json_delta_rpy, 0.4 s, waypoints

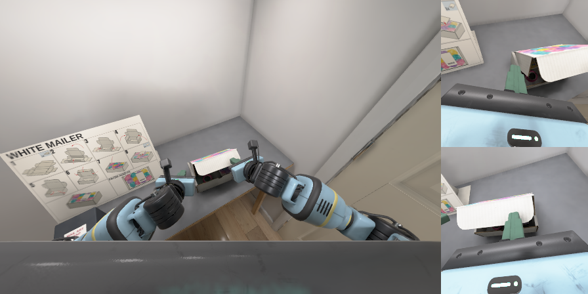R 475 -51 160, 73 39 -56, 48 -88 0, 0. L 425 140 149, 82 4 -58, 1 -100 -6, 0. Base. Head 0 47. Camera 123 0 619, 68 0 -73, 0 -100 0

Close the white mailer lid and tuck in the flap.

{"right": {"position": {"x": 0.1, "y": 0.2, "z": -0.8}, "rotation": {"roll": 0.0, "pitch": 0.1, "yaw": 0.0}}, "left": {"position": {"x": 43.0, "y": 4.2, "z": 13.1}, "rotation": {"roll": -3.1, "pitch": 18.2, "yaw": -18.7}}}
